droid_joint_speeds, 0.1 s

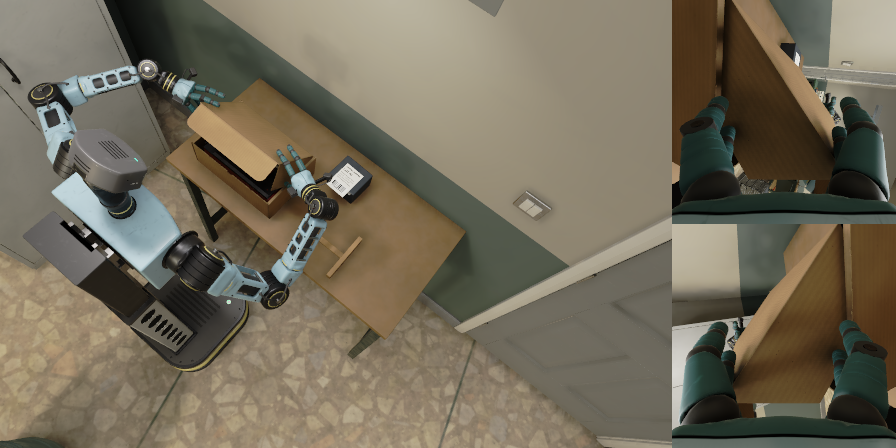R joints 19 27 7 112 -92 87 -42, 496 -163 208, 32 87 -38, -14 -35 -93, 112, tips 18 -67 131, 19 66 131, -19 66 131, -19 -66 131. L joints 44 72 -44 110 -49 47 -58, 498 162 207, 30 -87 -38, 14 -36 92, 112, tips 19 66 131, 19 -66 131, -19 -66 131, -19 66 131. Torso joints 690. Base. Camera -50 -628 1486, 35 17 -92, 62 -78 10

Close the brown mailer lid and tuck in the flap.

[0.05, 0.19, 0.07, 0.26, 0.18, 0.26, 0.23, 0.00, 0.000, 0.000, 0.000, 0.000, 0.000, 0.000, 0.000, 0.000, 0.000, 0.000, 0.000, 0.000, 0.22, 0.05, -0.09, 0.08, -0.33, 0.32, 0.35, 0.00, 0.000, 0.000, 0.000, 0.000, 0.000, 0.000, 0.000, 0.000, 0.000, 0.000, 0.000, 0.000, 0.000, 0.000, 0.000, 0.00]
